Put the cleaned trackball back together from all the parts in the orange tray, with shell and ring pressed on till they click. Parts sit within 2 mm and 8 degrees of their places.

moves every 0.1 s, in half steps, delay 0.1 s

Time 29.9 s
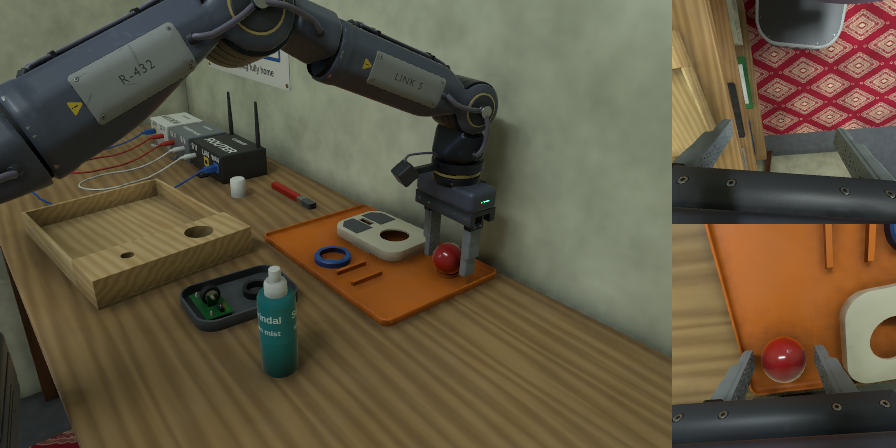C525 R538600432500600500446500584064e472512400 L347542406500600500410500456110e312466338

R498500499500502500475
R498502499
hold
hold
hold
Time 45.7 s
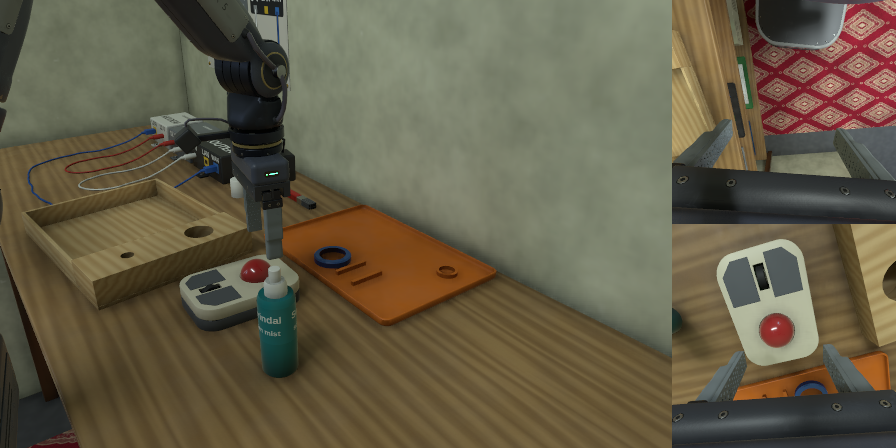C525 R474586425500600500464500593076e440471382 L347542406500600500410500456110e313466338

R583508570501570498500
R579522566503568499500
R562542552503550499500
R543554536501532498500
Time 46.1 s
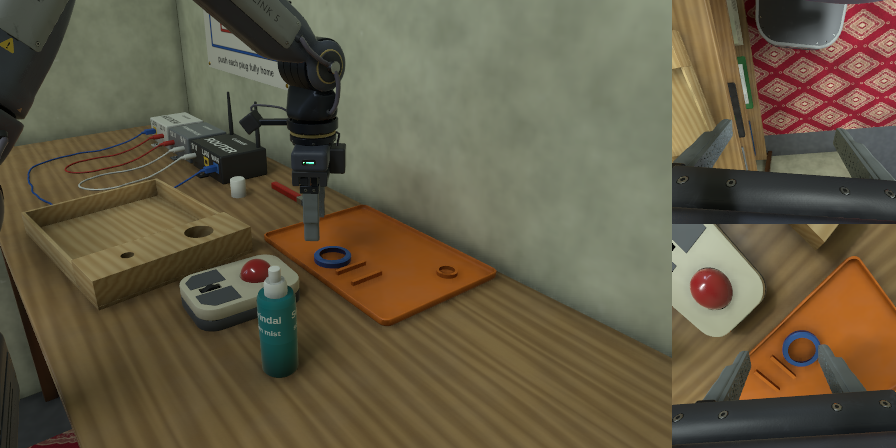C525 R491589439500600500512500599073e443481398 L347542406500600500410500456110e313466338

R522550518501514498500
R509536505
R501518498
hold
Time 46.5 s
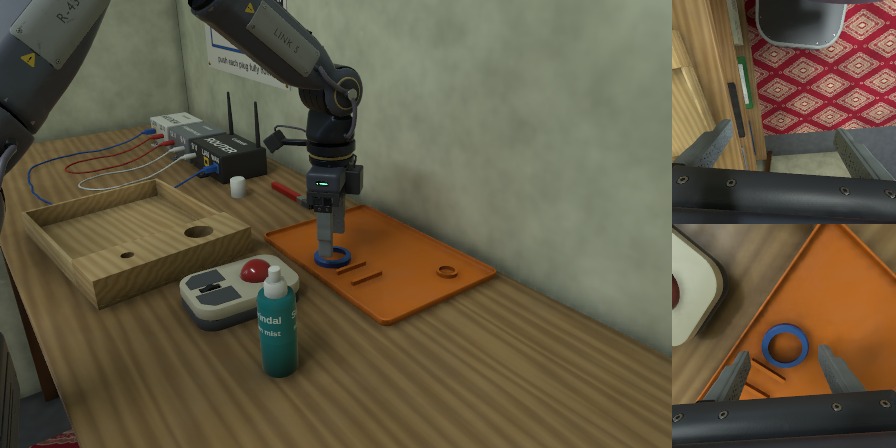C525 R495598443500600500521500598073e447490406 L347542406500600500410500456110e313466338

R499502497500500500500 L499502497
hold
R498502499
R500512500
R499524502
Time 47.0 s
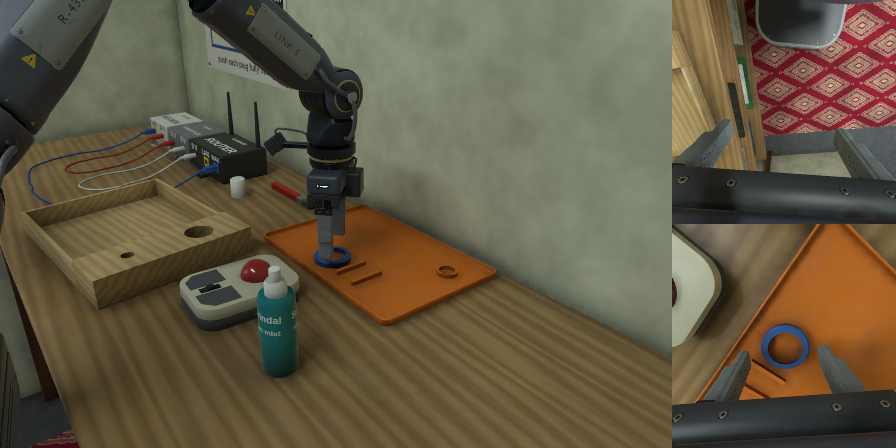C525 R495598443500600500521500598073e447490406 L347542406500600500410500456110e313466338

R500528500
R500524500
hold
R499504497
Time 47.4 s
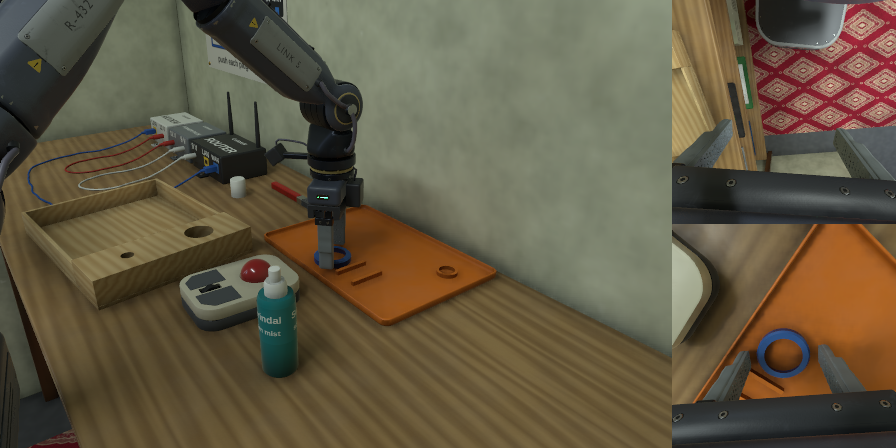C525 R495603443500600500521500598073e448493408 L347542406500600500410500456110e313466338

R499500497
R499502497500500500470
hold
hold
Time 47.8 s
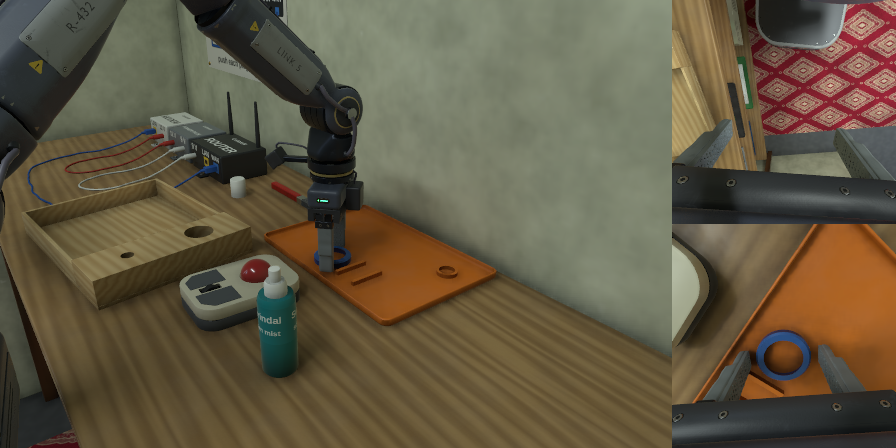C525 R495604443500600500521500598073e448494408 L347542406500600500410500456110e313466338

hold
hold
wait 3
R499490497
R498474496
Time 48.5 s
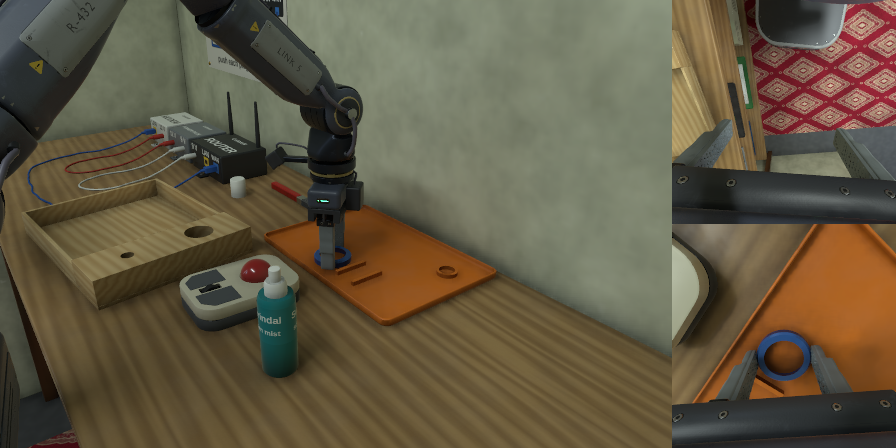C525 R495604443500600500521500598057e448494408 L347542406500600500410500456110e313466338

R493450493500498500500
R483430485500494500500
R460422461500488500500
R437428438500480500500
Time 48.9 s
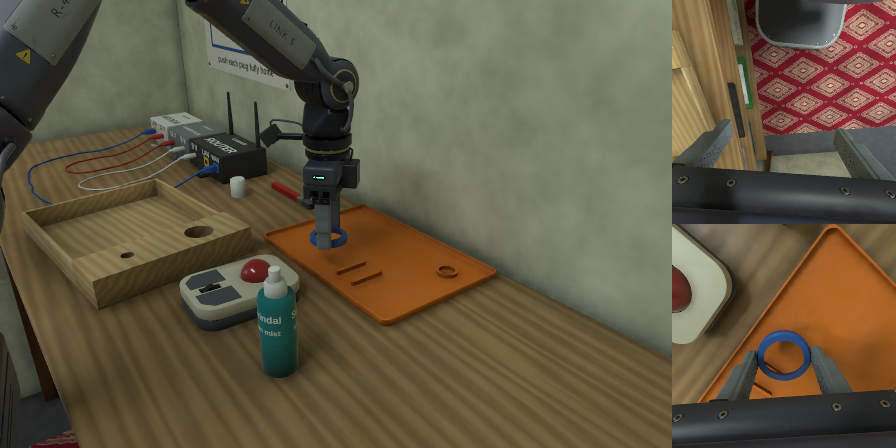C525 R493593441500600500518500598057e445488404 L347542406500600499410500456110e313466338

R414456419500476500500
R408486413500478500500
R416510422499484502500
R434520436499490502500
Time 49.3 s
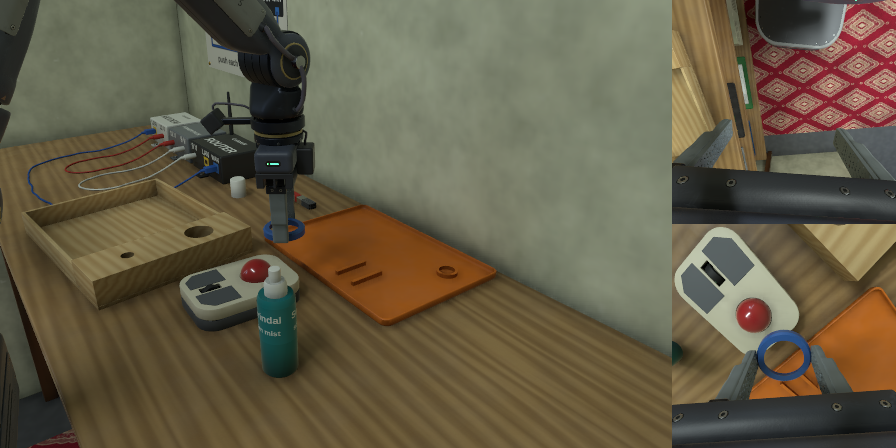C525 R476585426501600501503499600057e439473387 L346542406500600499410500456110e313466338

R460524461
R481524481500498500500
R493518493
hold
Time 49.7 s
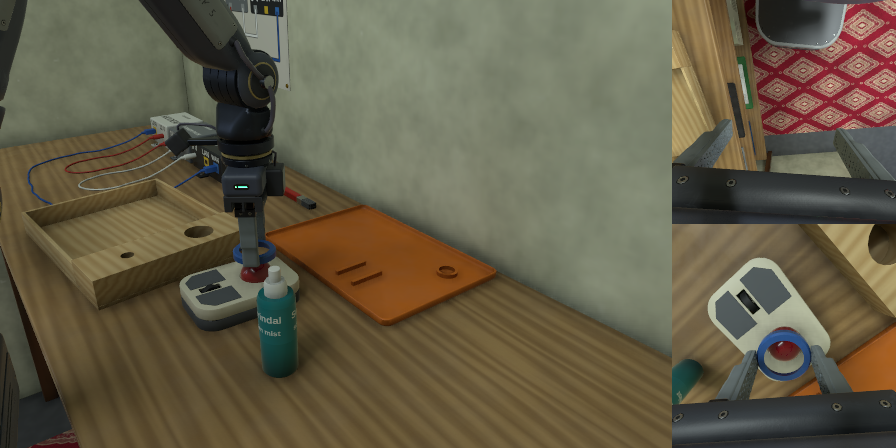C525 R469589419500600500500500600057e438470382 L347542406500600499410500456110e313466338

hold
hold
R501504498
R503508499
R503512499
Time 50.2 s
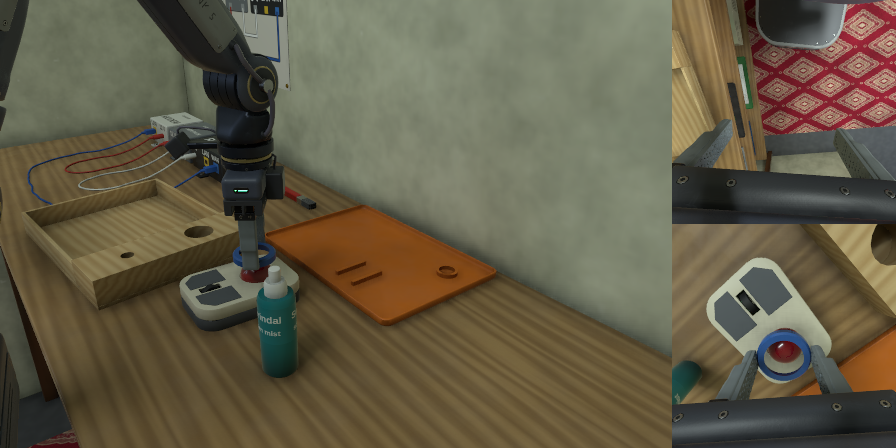C525 R469590419500600500500500600057e438470383 L347542406500600500410500456110e313466338

R501512498
R498512499
R498512499
R499512497
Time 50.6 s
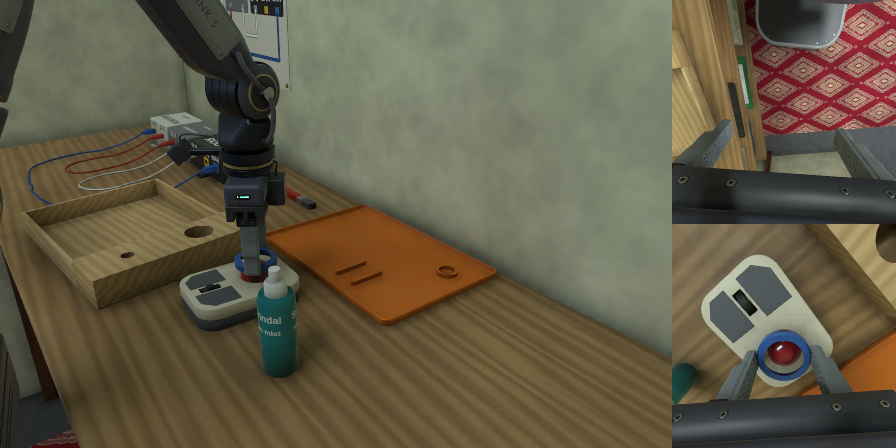C525 R469593419500600500500500600057e438471385 L347542406500600500410500456110e313466338

R499512497
R499512497
R499512497
R499512497
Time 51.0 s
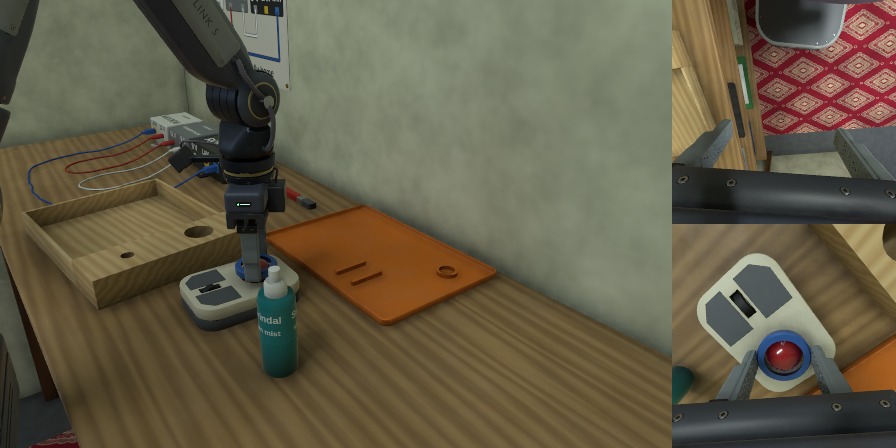C525 R469595419500600500500500600057e439472387 L347542406500600500410500456110e313466338

R499512497
R501512498
R499514497
R499518497
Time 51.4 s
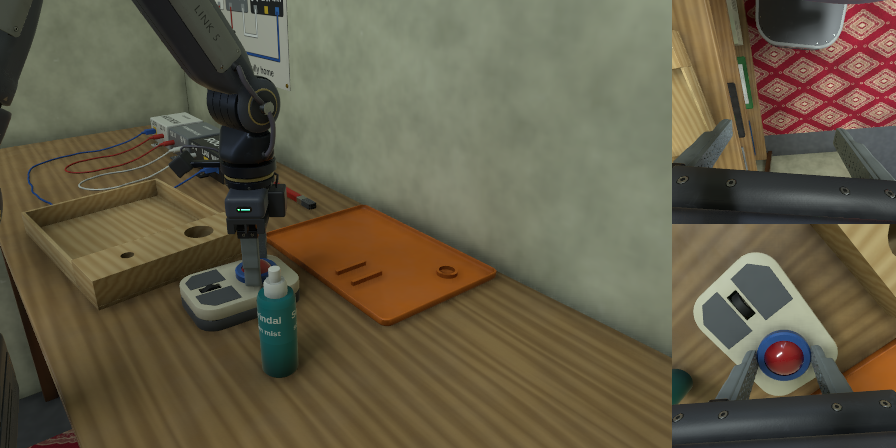C525 R469596419500600500500500600057e439473388 L346542406500600500410500456110e313466338

R499522497
R499524497
R501502498
hold
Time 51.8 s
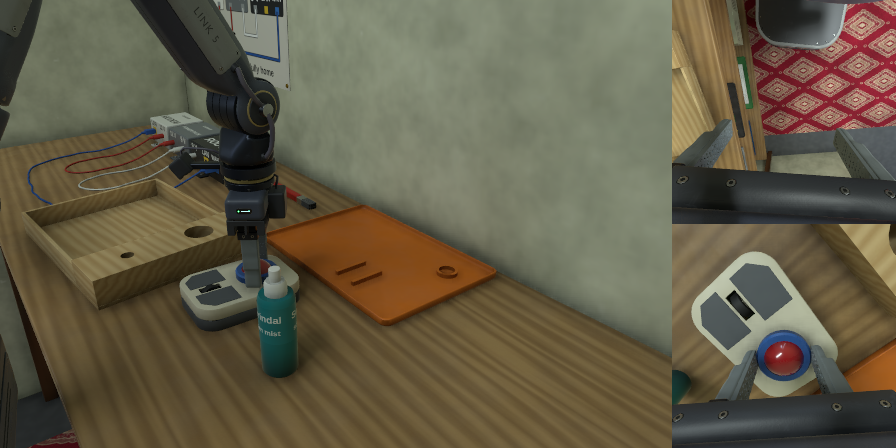C525 R469597419500600501500499600057e439474389 L346542405500600500410500456110e313466338

hold
hold
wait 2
R498500496500500500513
hold
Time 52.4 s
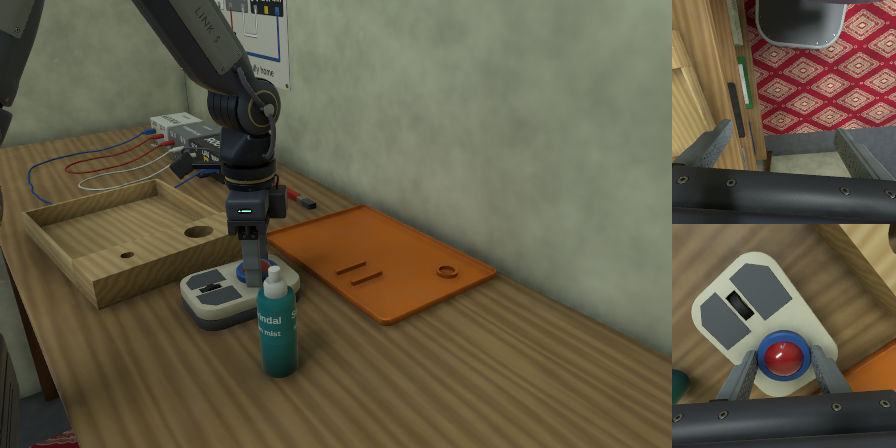C525 R469597420500600500500500600057e439474389 L347542406500600500410500456110e313466338

hold
hold
hold
hold
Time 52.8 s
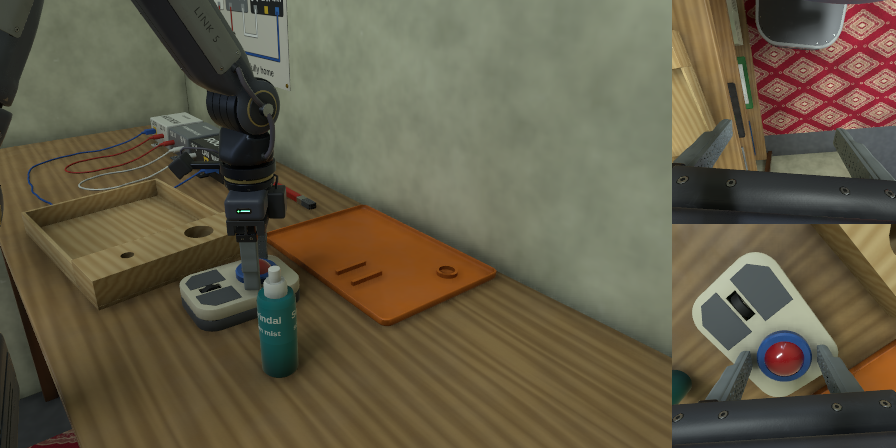C525 R469597419500600500500500600070e439473388 L347542406500600500410500456110e313466338

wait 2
R501492498
R499478497500500500540
R499454497
R498434496
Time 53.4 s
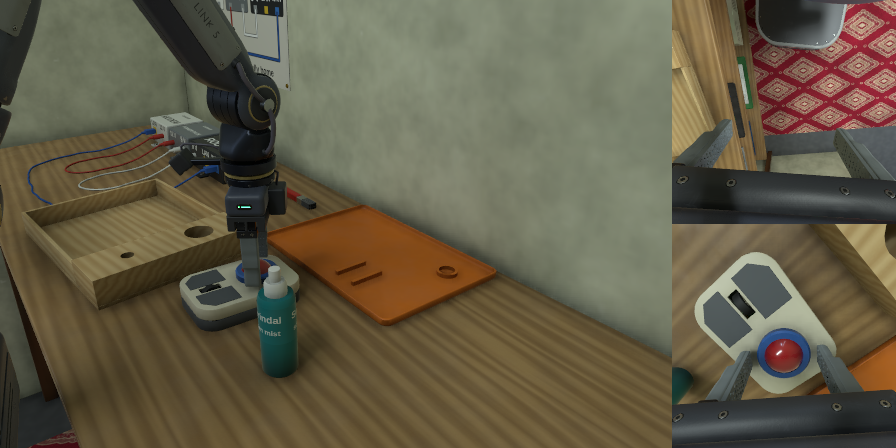C525 R469595419500600500500500600070e439472387 L347542406500600499410500456110e313466338

R493414489
R483402478
R475412468
R473434464
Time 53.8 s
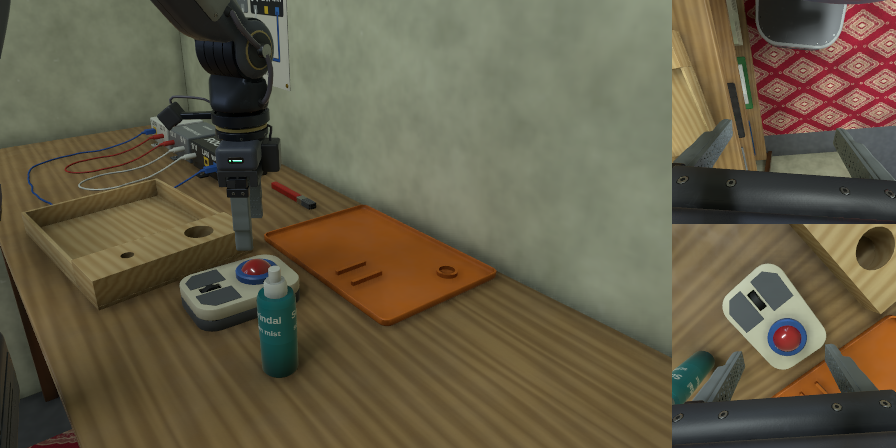C525 R467575417500600501500499600101e438465363 L347542406500600499410500456110e313466338

R476458471
R484474481
R492490490
hold
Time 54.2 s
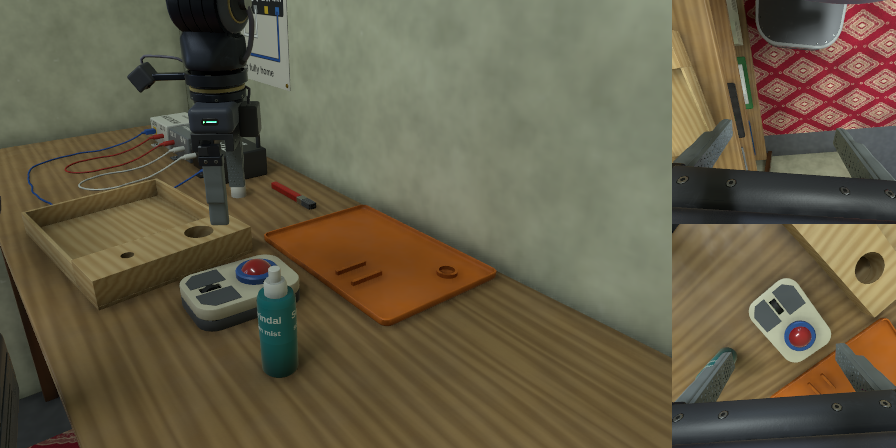C525 R463567412500600501500499600110e439464353 L347542406500600499410500456110e313466338

hold
hold
hold
hold
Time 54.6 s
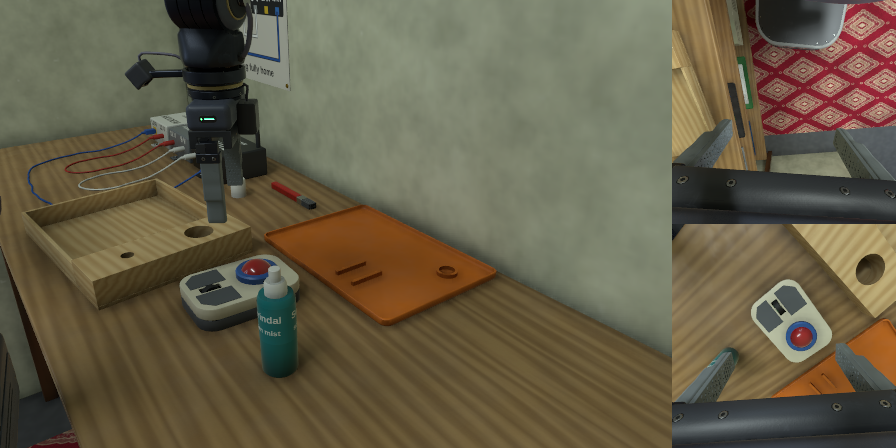C525 R463567412500600500500500600110e439464352 L347542406500600500410500456110e313466338

hold
hold
hold
hold
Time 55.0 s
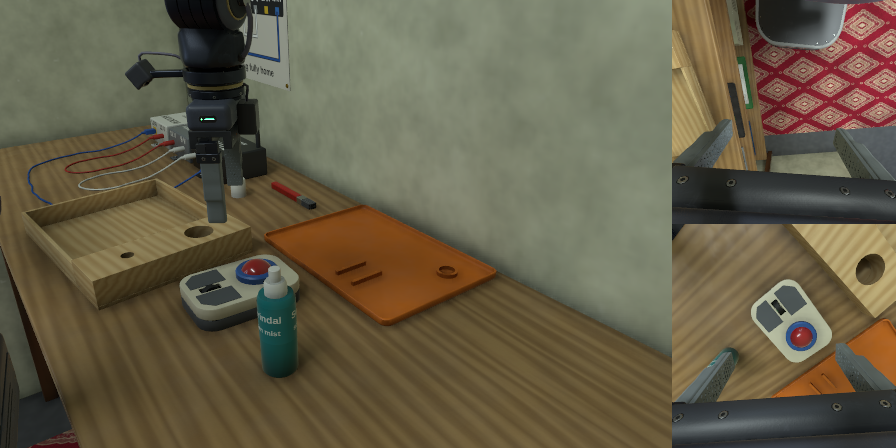C525 R463567412500600500500500600110e439464352 L347542406500600500410500456110e313466338

done
